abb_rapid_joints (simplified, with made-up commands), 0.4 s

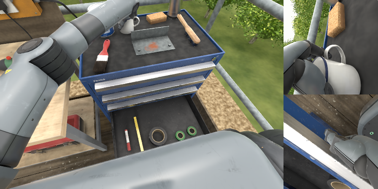R joints -55 45 -36 86 -129 -47 -17, 104 -288 104, 100 -1 7, 7 1 -100, 0, tips 66 95 79, 27 74 101, 6 77 107, -15 71 102. L joints 88 8 -63 42 56 -52 0, 782 -99 496, 34 22 -91, -65 76 -6, 96, tips 17 13 122, 29 -106 123, 6 -107 125, -18 -107 121. Torso joints 605. Camera 117 -17 832, 51 -13 -85, -24 -97 0
T_ROB_R: MoveAbsJ [-55.0,44.9,-36.2,86.3,-129.0,-47.0,-16.7], v10, fine, tool0;
T_ROB_R: g_MoveTo 0.0;
T_ROB_R: Set_thumb [66.4,94.6,79.2];
T_ROB_R: Set_index [26.6,73.6,101.3];
T_ROB_R: Set_middle [5.6,76.6,106.8];
T_ROB_R: Set_ring [-15.2,71.1,101.8];
T_ROB_L: MoveAbsJ [87.7,8.3,-63.3,42.1,55.5,-52.4,0.2], v10, fine, tool0;
T_ROB_L: g_MoveTo 96.0;
T_ROB_L: Set_thumb [16.9,12.7,122.0];
T_ROB_L: Set_index [29.1,-106.0,123.5];
T_ROB_L: Set_middle [5.6,-106.9,124.6];
T_ROB_L: Set_ring [-18.0,-107.0,121.0];
Set_torso [604.9];

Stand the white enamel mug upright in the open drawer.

T_ROB_R: MoveAbsJ [-55.1,45.0,-36.2,86.4,-129.0,-46.8,-16.7], v10, fine, tool0;
T_ROB_R: Set_thumb [66.9,94.9,79.2];
T_ROB_R: Set_index [26.6,73.5,100.8];
T_ROB_R: Set_ring [-15.1,71.0,101.1];
T_ROB_L: MoveAbsJ [87.6,8.4,-63.3,42.2,55.5,-52.4,0.3], v10, fine, tool0;
T_ROB_L: g_MoveTo 84.8;
T_ROB_L: Set_thumb [17.0,2.2,123.9];
T_ROB_L: Set_index [27.7,-96.6,124.4];
T_ROB_L: Set_middle [5.6,-97.7,124.5];
T_ROB_L: Set_ring [-17.6,-97.4,121.1];
